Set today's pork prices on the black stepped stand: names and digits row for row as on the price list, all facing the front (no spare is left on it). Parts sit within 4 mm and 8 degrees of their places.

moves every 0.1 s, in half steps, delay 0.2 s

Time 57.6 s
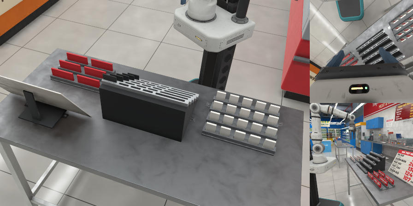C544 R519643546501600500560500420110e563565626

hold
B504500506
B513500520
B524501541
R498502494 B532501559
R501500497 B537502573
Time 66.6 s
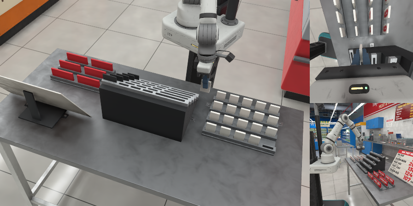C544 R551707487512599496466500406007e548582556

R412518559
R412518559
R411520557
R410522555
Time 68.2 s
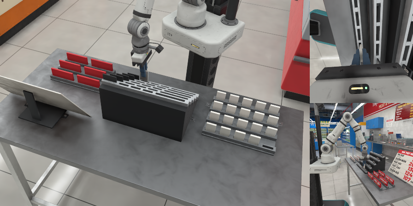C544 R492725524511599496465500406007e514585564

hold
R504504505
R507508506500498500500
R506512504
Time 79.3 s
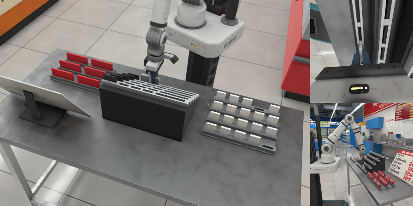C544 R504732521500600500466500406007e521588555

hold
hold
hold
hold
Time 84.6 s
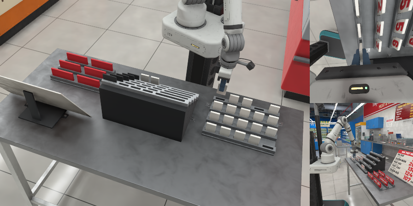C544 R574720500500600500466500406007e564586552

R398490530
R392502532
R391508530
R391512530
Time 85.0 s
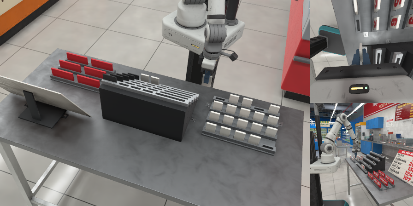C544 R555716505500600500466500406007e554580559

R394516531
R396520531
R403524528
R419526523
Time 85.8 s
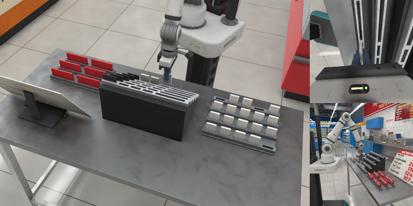C544 R516724517500600500466500406007e532582559

R498508501
R500504500
hold
hold
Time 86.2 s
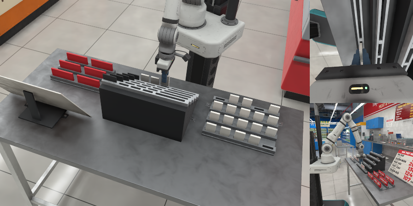C544 R515727517500600500466500406007e530584557

hold
R502504499
R502512499
R502516499
R502518499
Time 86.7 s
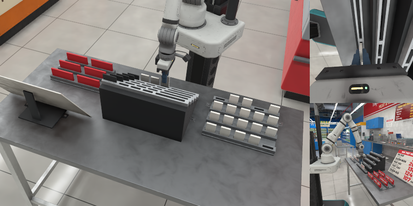C544 R515727517500600500466500406007e530584556

R500520500
R500520500
R500514500
hold
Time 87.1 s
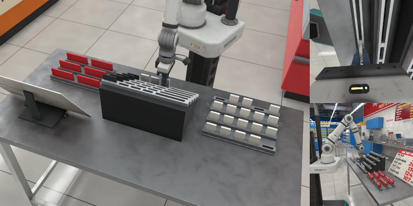C544 R515732517500600500466500406007e529587553

hold
R500500500500500500513
hold
hold
hold
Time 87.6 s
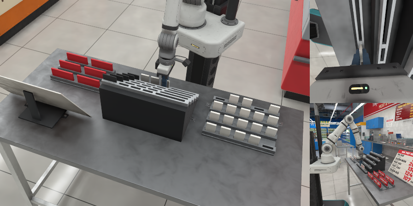C544 R515733517500600500466500406007e529588552

hold
hold
R500482500
R497464503
R478444514
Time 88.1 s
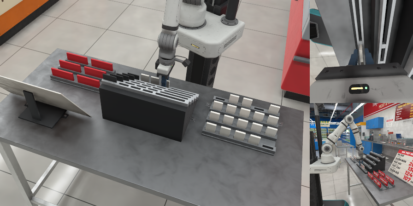C544 R515733517500600500466500406020e529588552

R455434523
R431442533
R415460540
R404474540
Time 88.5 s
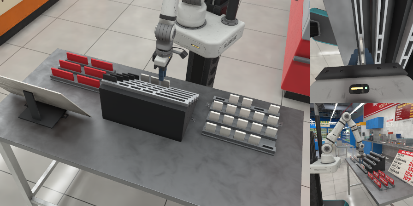C544 R510722519500600500466500406020e529581562

R401482537
R398488536
R397492534
R397496533
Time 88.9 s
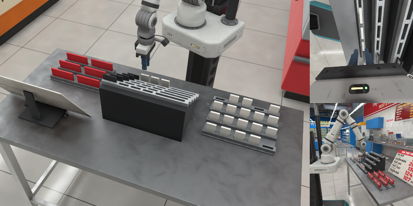C544 R491715528501600499466500406020e521579571

R396498531
R394502527
R393504525501502502500
R393506523
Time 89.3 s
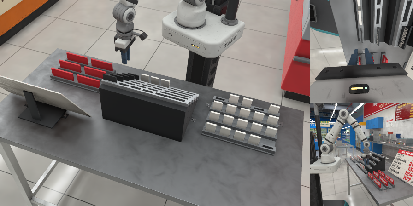C544 R469714535501600499466500406020e511581575

R394506521
R393506519
R394508516
R393510514
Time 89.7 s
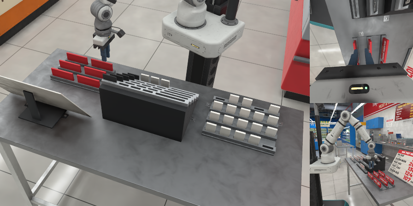C544 R446715540501600499465500406020e498587576

R394512512
R398514510
R407516506501500502500
R423516502
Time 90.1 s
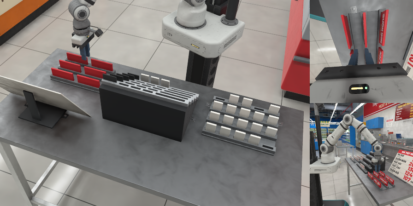C544 R426717544501600500465500406020e485597577

R440516501
R461516501
R480514500
R493510499
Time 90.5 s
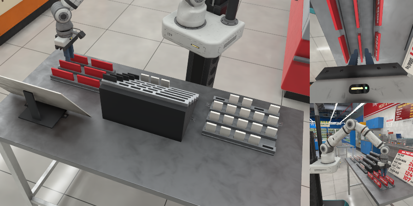C544 R406721545500600500465500406020e476608577

R498508501
hold
hold
hold
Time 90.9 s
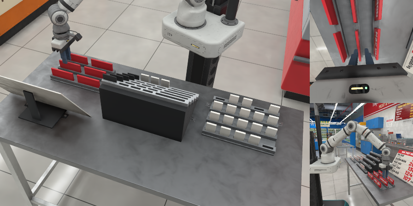C544 R403724545500600500465500406020e473611576

hold
R505506507
R510516513
R509530511
R504538505500500500494
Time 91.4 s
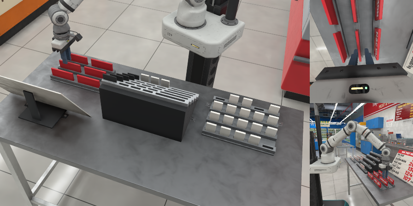C544 R404724545500600500465500406020e473611577

R500538500
R500530500
R500516500
hold
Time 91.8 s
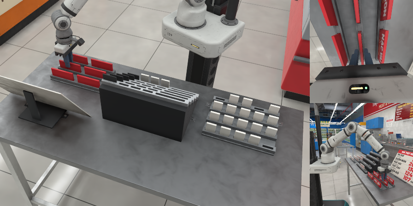C544 R405732547500600500465500406014e472614576

hold
R500498500500500500486
hold
hold
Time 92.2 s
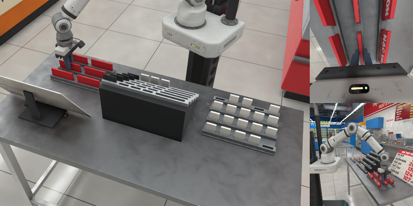C544 R405734547500600500465500406014e471615576

hold
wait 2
R503482501
R503460501
R502432499
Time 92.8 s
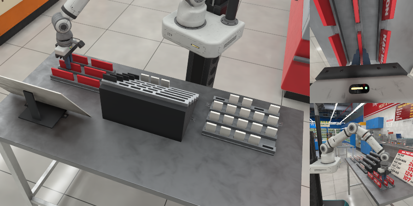C544 R405734547500600500465500406007e471615576

R508414499
R536412492
R567424483
R588444476
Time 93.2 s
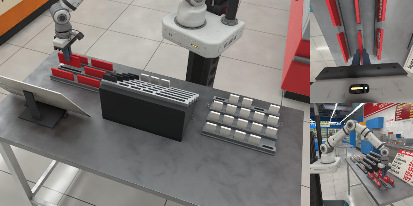C544 R405721547499600500465500406007e476607578

R599462474
R605476471
R607482470
R609486470
